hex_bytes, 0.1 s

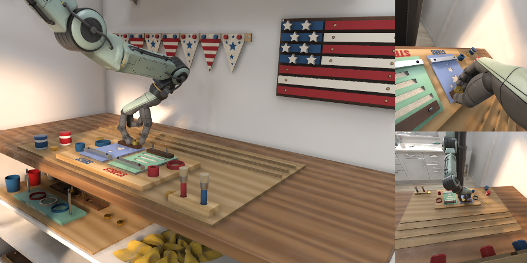R -199 315 1133, -3 100 1, -99 -3 12, 21, tips 20 35 149, 31 76 150, 9 75 150, -13 48 79. Base. Camera 380, 0 24 97, 100 -2 0

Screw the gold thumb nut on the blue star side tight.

7FC8038027FA80B7AED4E80080E8018008008007F980E801800800800800800800
